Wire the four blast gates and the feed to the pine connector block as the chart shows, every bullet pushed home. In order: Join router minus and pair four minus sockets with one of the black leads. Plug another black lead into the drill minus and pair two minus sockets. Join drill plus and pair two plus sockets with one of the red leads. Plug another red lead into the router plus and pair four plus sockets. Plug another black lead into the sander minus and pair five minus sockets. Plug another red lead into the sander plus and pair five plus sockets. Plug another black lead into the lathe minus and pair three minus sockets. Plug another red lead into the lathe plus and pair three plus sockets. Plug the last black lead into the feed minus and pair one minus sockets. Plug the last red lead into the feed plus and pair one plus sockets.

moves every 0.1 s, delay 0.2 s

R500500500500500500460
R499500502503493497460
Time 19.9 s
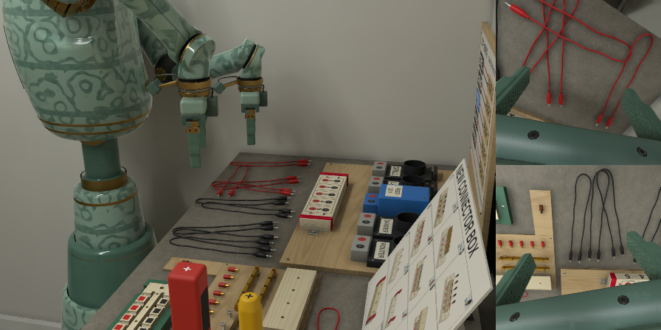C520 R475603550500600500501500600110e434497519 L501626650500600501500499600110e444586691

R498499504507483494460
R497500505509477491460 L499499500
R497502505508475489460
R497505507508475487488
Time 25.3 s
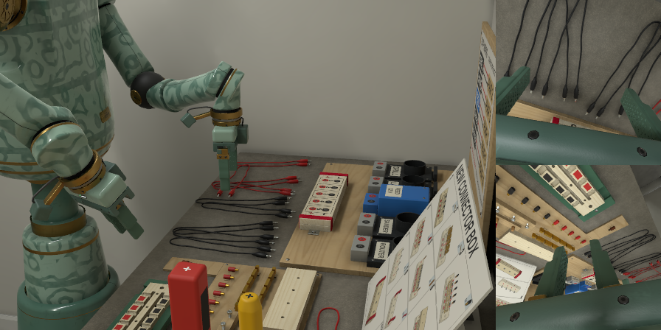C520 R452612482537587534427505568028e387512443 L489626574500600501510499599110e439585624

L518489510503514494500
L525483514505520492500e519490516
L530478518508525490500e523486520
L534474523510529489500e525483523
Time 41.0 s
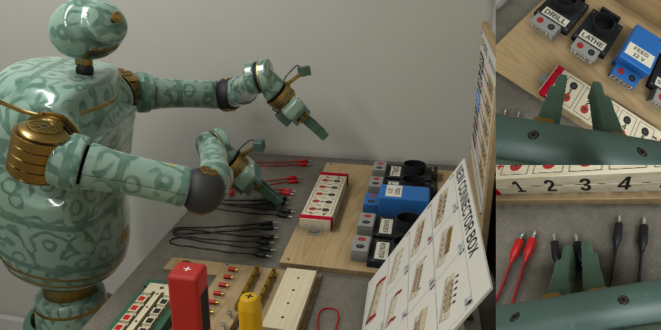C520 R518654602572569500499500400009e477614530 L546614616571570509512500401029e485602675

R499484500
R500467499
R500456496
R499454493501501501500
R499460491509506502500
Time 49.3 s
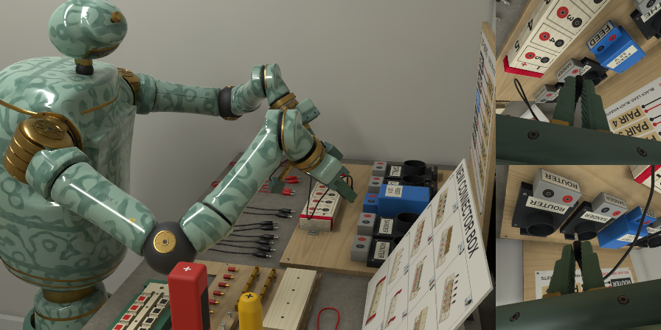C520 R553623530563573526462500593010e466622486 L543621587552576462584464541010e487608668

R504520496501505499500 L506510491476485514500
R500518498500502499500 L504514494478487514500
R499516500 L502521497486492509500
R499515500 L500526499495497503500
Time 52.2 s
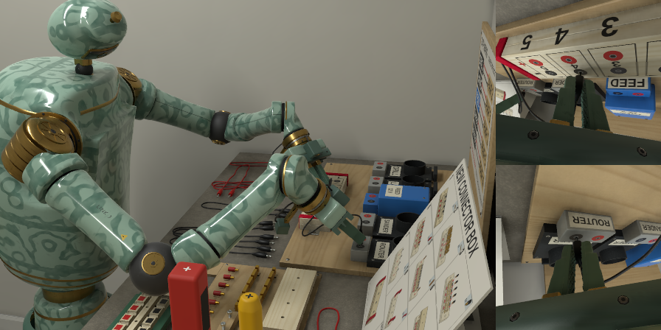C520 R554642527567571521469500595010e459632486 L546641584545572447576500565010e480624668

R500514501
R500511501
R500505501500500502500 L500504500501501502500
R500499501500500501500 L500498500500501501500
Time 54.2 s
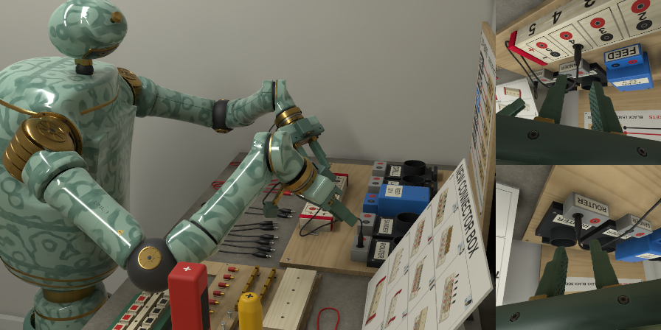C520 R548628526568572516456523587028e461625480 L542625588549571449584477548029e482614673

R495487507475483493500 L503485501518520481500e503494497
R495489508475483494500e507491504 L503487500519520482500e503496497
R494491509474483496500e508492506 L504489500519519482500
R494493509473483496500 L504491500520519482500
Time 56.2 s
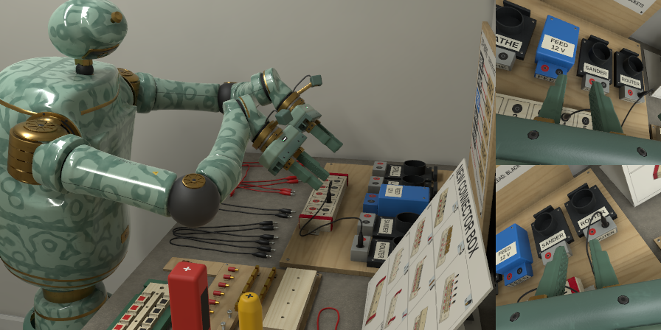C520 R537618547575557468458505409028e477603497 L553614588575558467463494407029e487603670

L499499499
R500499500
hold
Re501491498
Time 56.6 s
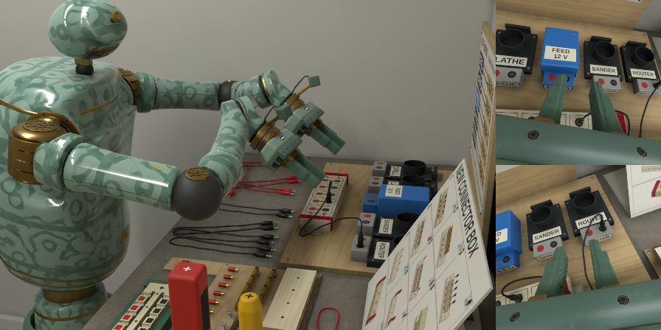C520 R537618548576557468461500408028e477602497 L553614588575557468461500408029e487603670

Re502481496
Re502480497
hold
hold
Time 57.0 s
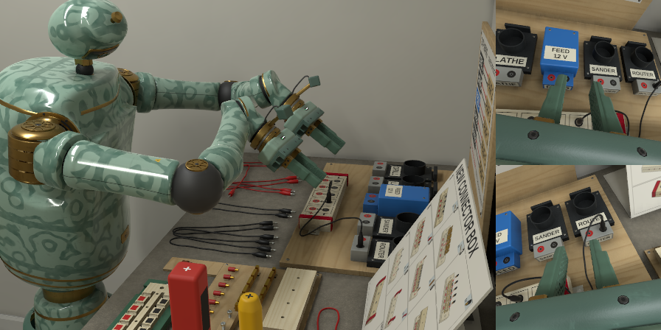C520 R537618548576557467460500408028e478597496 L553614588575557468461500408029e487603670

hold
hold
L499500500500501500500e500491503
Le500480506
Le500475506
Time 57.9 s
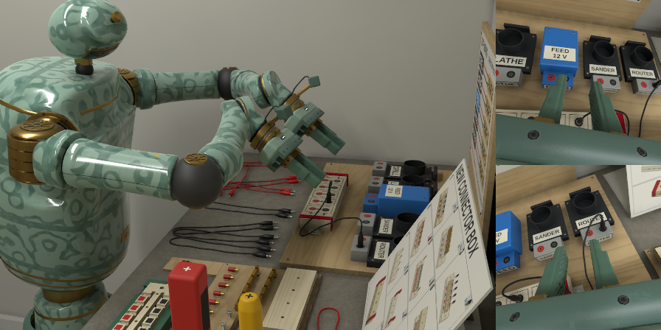C520 R537618548576557468461500408028e478596496 L553614588575557467460500408029e487592673

hold
hold
hold
B497503500
B491511501
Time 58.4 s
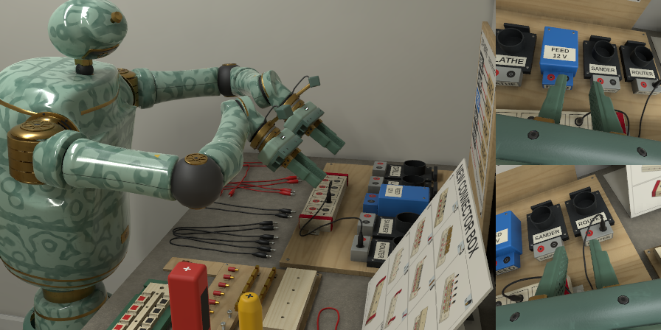C520 R537618548576557468461500408028e478596496 L553614588575557467460500408029e487591673

B485520501
L498498504 B481526501
B481525501
B485519501
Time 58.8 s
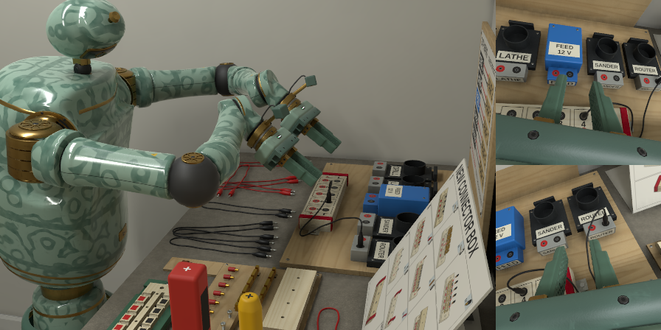C520 R533618554576557468461500408028e473596504 L549614594575558467460500408029e482591681

hold
hold
hold
hold
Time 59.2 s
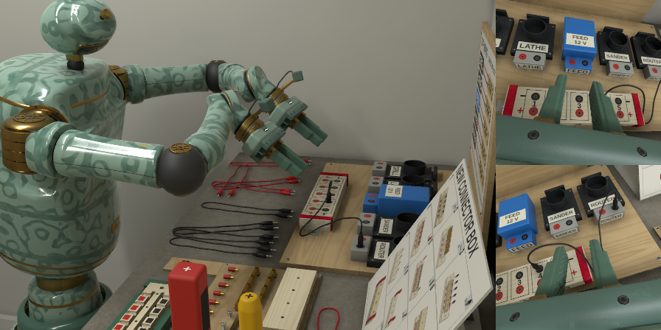C520 R529618562576557468461500408028e470596510 L544613602575557467460499408029e478591687

hold
hold
hold
R491506514 L504499500
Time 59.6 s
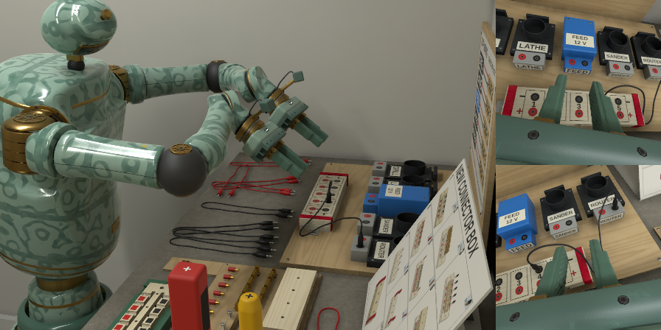C520 R529618562576557468461500408028e470596510 L545614602575557467460500408029e478591687

R482513529 L507499500
R478516537 L509499501
R479516535e505495532 L509500501
R480520532e504491530 L510499500
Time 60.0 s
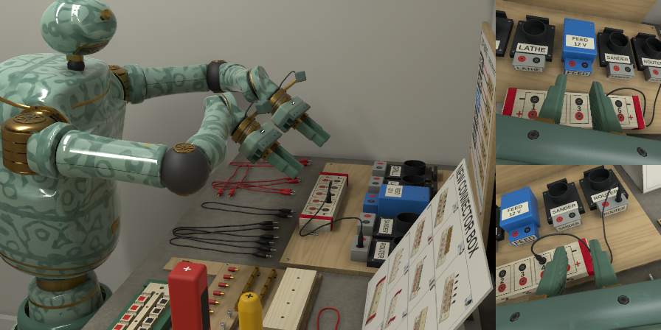C520 R525622570576557468461500408028e472597518 L547614602575558467460500408029e479591686

R482527527500500501500 L509499500
R488534518 L509499500
R493538510 L509500500
R497535504 L508499499
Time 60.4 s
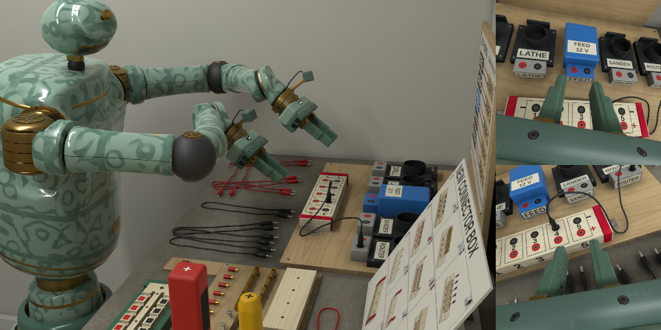C520 R518634583575557468461500408028e473598529 L552614602575558467460500408029e479591684

R498527502 L507499500
R499514501
R499504500
hold
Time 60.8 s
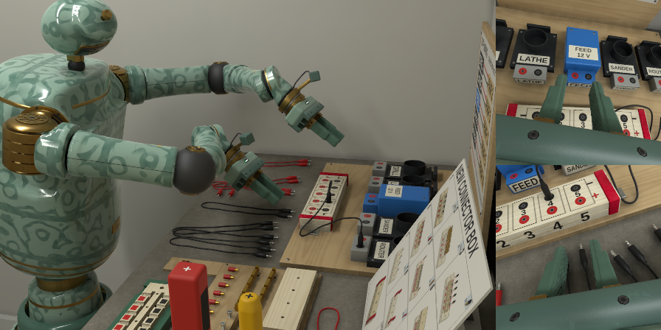C520 R517646585575557468461500408028e472605531 L555614601575558467460500408029e480591683

hold
R503507497501498500492
R507514495501497500500
R506516496500498500500
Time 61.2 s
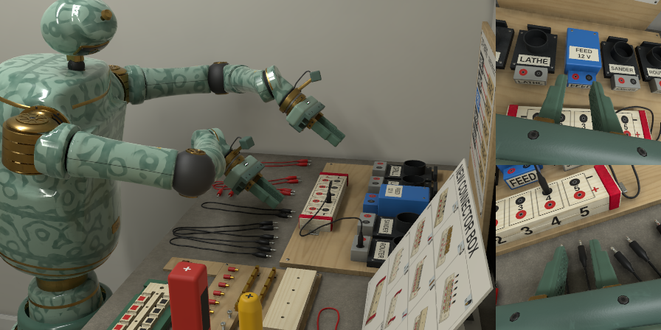C520 R517647584576558469462500408020e472606530 L555614602575557467460500408029e480591683

R503512498
R500508500
R500506500
hold
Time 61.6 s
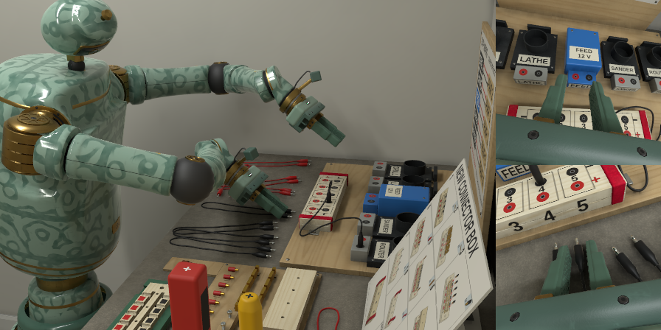C520 R519653583576558470463500407020e471609529 L555614602575558467460500408029e480591683

hold
hold
R499501499
R500500499500500501480
hold
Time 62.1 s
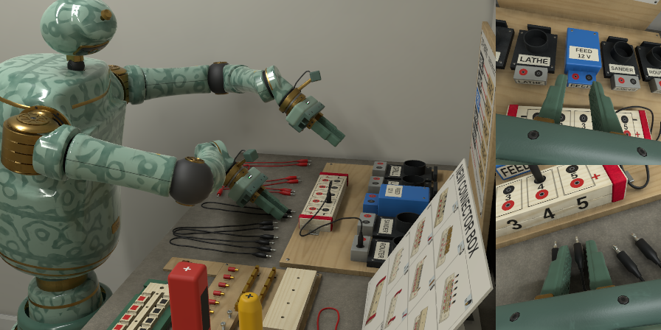C520 R519653583576557470463500407020e471609529 L555614601575557467460500408029e480591683

hold
R499500500500500500500
R499497500
R499486500503501500500
R499473499508504499500
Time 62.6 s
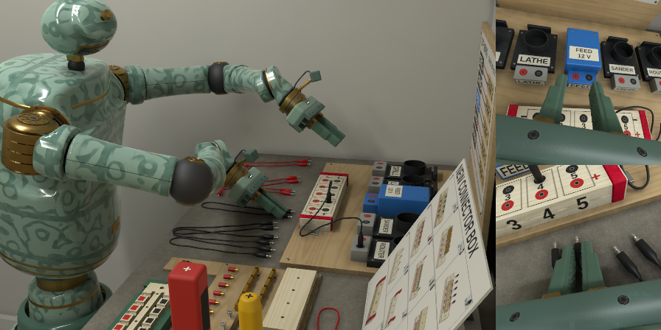C520 R519653583576558470463500407009e471609529 L555614601575558467460500408029e480591683

R498470498516508498500
R497475497523512497500
R496480495527515498500
R495483494528516499500
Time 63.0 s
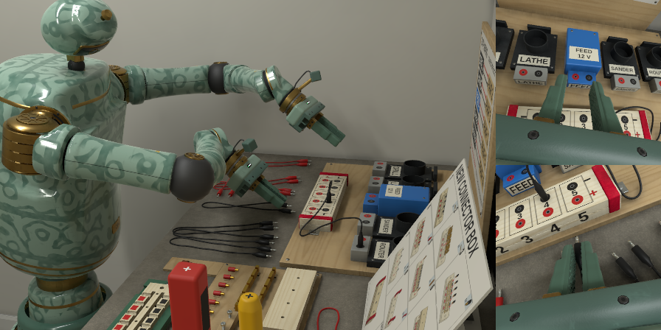C520 R519643582575560474456517412009e472605524 L555613601575557467460500408029e480591683

R494486493527516499500
R493488492527516499500 L498500499
R492490491527517500500 L492505497500498500500
R491492490526517502500 L485511495500497500500
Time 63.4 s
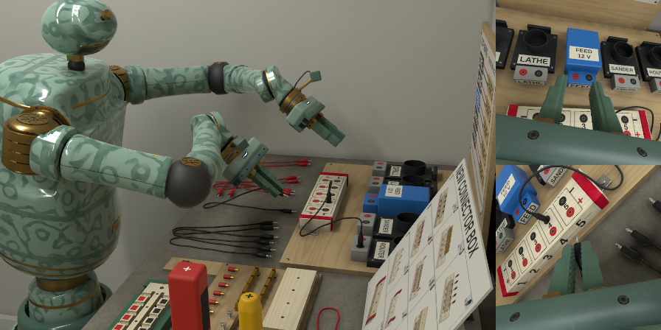C520 R516636579573567484438554443009e470606517 L555614601575557467460500408029e480591683

R490493490526517503500 L481516494501496500500
R491493490525518503500 L479517494501495500500
R491494489525519503500 L477518493500495500500
R490495489525519504500 L477518493500496500500
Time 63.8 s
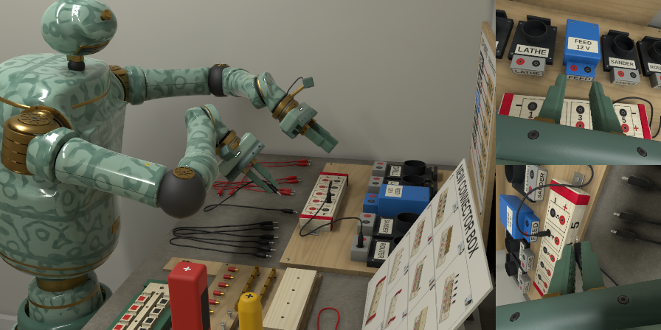C520 R512633576569572492429567479009e468608509 L548619600576558471465500406029e480595682

R489496489525519505500 L478518493500496500500
R490496488524519505500 L478518492500496500500
R490497488524519506500 L478518492500495500500
R490497488524519507500 L478518493501495500500
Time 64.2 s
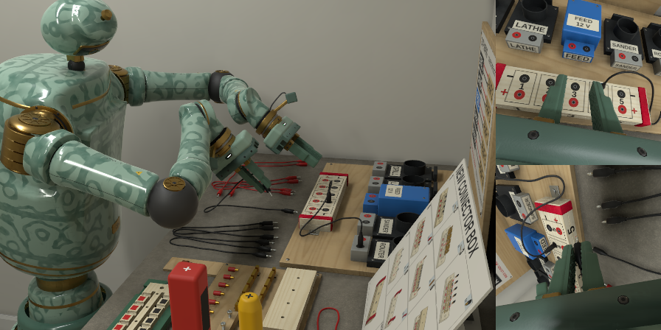C520 R508631571565576502427561530009e464610501 L538628597578557477472500404029e480599680

R490497489523520508500 L477518493500496500500
R489497489523520508500 L477518493500496500500
R489496489522521509500 L478518493500495500500
R490495488522521510500 L479517493500495500500
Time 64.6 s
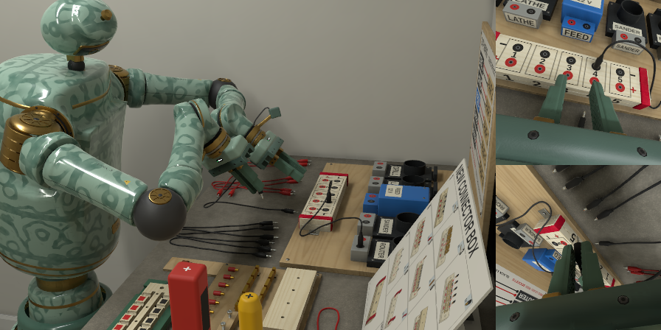C520 R503630566560579512437537568009e459611493 L528636594580557482478500402029e481605676

R491494489522521510500 L482515494
R491494490519519510500e489502486 L486511496501497500500
R494496494512512507500e493502491 L492506498
L497502499
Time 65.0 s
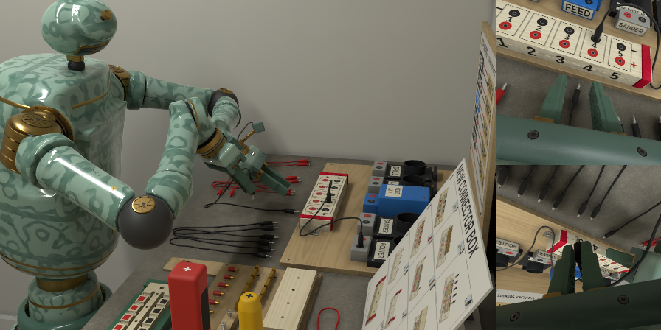C520 R499628562554582520459504591009e454611486 L521642592581557486483500401029e480610671

hold
hold
hold
hold
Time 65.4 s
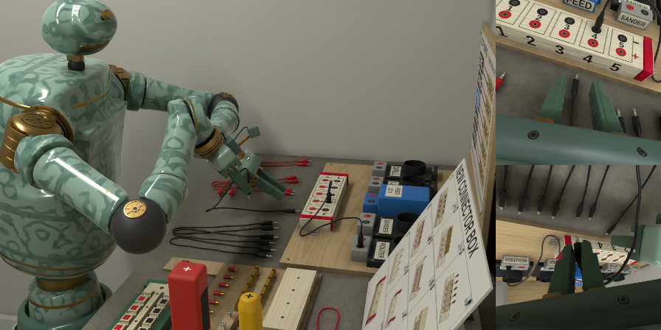C520 R498627561553582522463500593009e454611485 L520643592581557487484500401029e481611671

hold
hold
hold
hold
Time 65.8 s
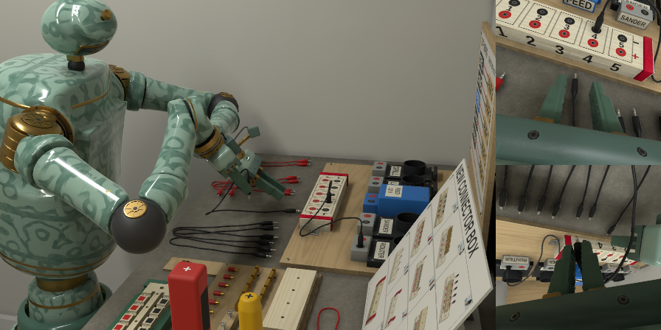C520 R498627561553582522463500593009e454611485 L520643592581557487484500401029e481611671

hold
hold
L509513499500494500492
L517525498500489500500
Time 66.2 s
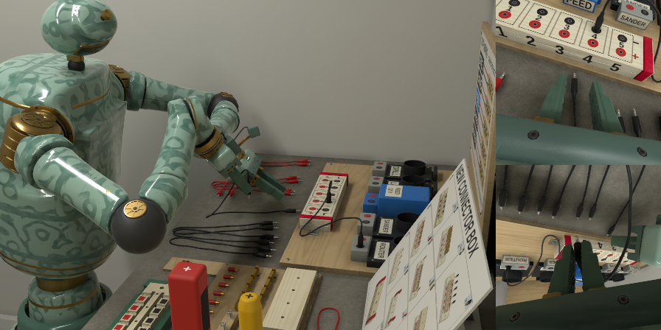C520 R498627561553582522463500593009e454611485 L520643592581557487484500401029e481611671

L514524497500492500500
L506514499
L501508500
L499506501
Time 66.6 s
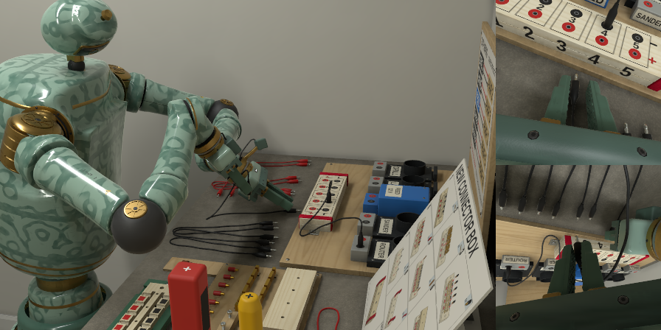C520 R499628561553582522463500593009e454611485 L525651591582558496495500400021e480616665

L499503500
hold
hold
hold
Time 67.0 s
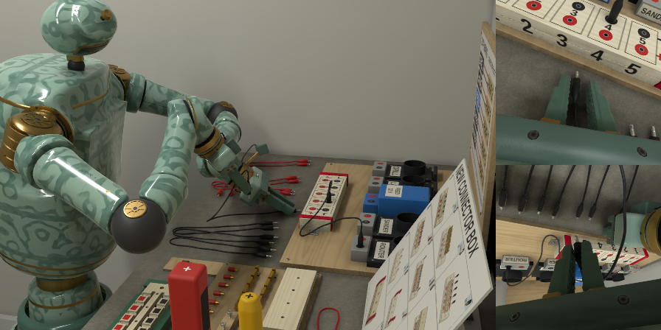C520 R498627561553582522462500593009e454611485 L525653591582557496494500400020e480616665

hold
hold
hold
L499501501500496501500
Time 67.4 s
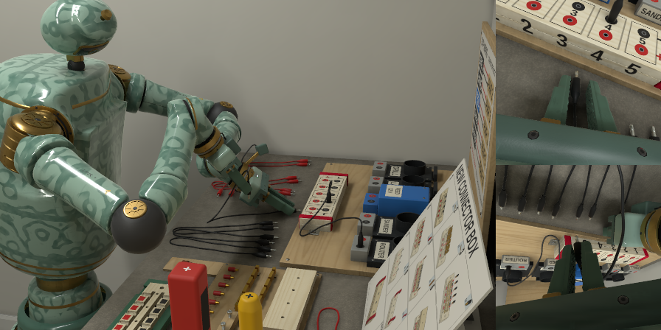C520 R498627561553582522463500593009e454611485 L525653591582557495494500400020e480616665

L499500501500493500480
L500500501500495500500
hold
hold
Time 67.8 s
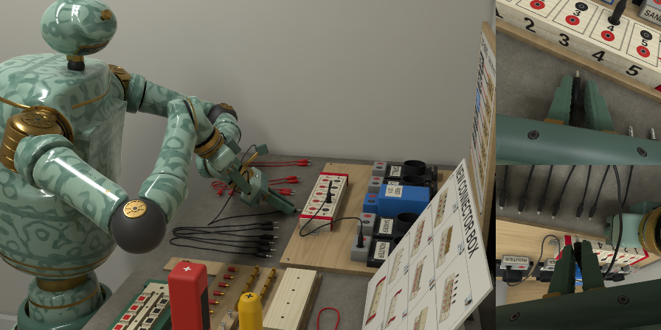C520 R498627561553582521463500593009e454611485 L525653591582557500500500400010e480618663

R500497501 L500497500
R505487505 L500484500499499500500
R510475509 L501469501497498500500e504487501
R513469513 L503462504488491501500e504487503
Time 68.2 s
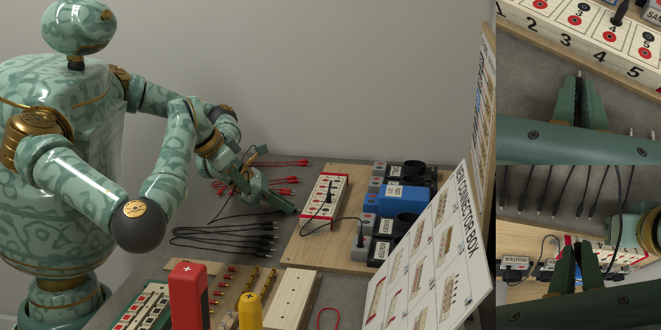C520 R499625562553582522463500593009e455610486 L525650591582557501501499400010e480617663

R515471514 L507463507478484502500
R517473516 L512467510474481503500
R519474517500501499500 L517470514473480503500
R520477519 L520475518473480503500
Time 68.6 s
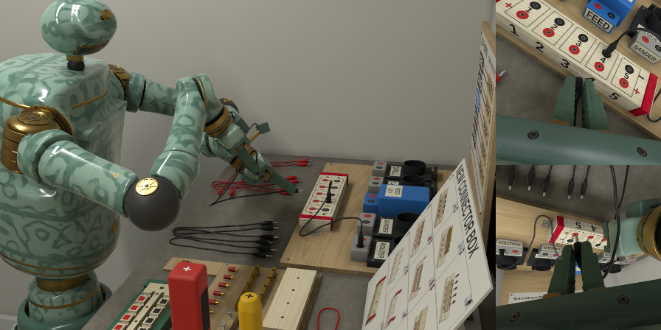C520 R506613567552582521463500593009e462600493 L528635594579561500521473406010e481613665

R521479520 L522479520473480502500
R523482520501501499500 L524483521474479502500
R524484521e510493529 L526484523474478503500
R524487522e509496531 L527487524475479503500
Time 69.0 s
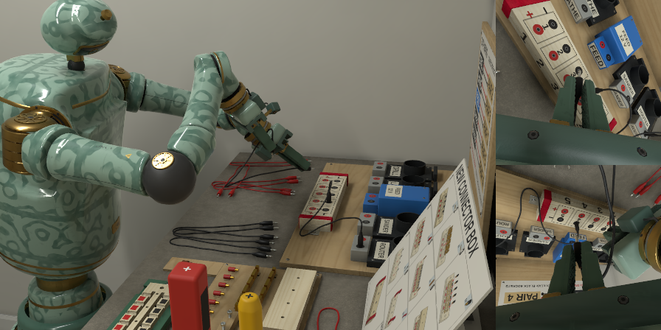C520 R515605574553582521464500593009e468593503 L537627600576565499545445429010e481612669

R525489523500501499500e508496532 L528489525475479503500
R526494524 L529491525475478503500
R527497524500501499500 L529492525475477503500
R526501523 L529494525476477503500
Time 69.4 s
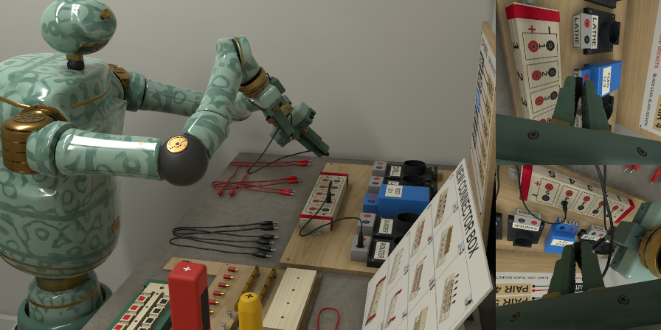C520 R526600583553582520465500594009e472591516 L549622610572569497566430471010e480611672

R525504523 L529495526477477504500
R525509523501501499500 L529497525477476504500
R524513522 L528498524477476503500
R522518519500501499500 L528499524477476503500
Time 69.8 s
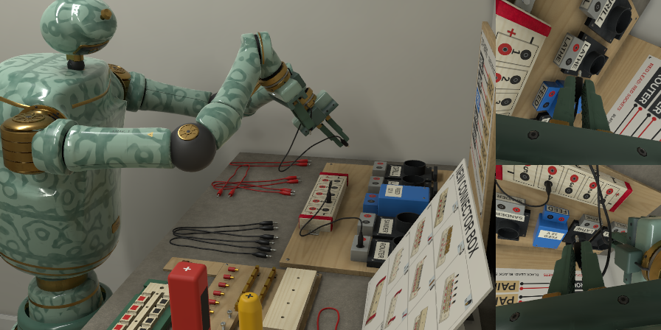C520 R537602593553583520465500594009e474590530 L563620621568574496573434520010e481610670

R519522517500501498500 L527500524478476504500
R516527515 L525502522478475504500
R513530512501501499500 L523503520479475504500
R509533508 L521505518479474504500
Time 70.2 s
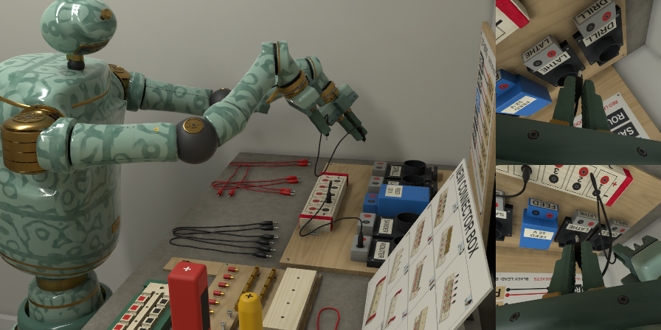C520 R547610600554582519467500594009e473592540 L575621631563577494561454564010e483606666

R505534505500501499500 L518506516479474504500
R502532502 L514508513480474505500
R500528501 L510510509482476505500
R499523499 L505518504488483503500
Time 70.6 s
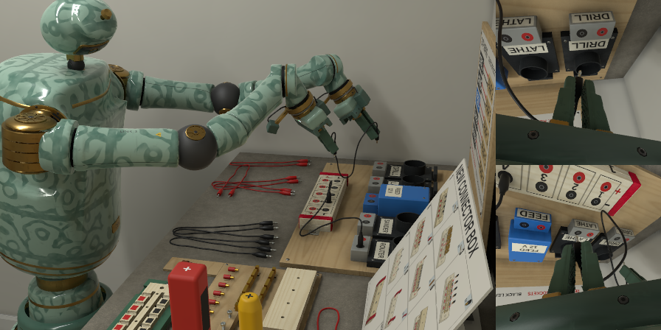C520 R551624603554582518468500595009e472599543 L584624638559580493533484593010e485599660

R499519499 L501525501495492501500
R499517500 L500527500499497500500
R499513500 L499523500
R499507500 L499512499
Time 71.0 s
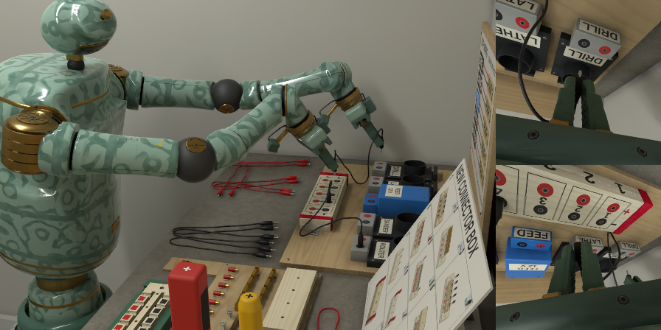C520 R551634603555582518468500595009e472604542 L586633640556582493513500599010e485601657

L499503500
hold
hold
hold
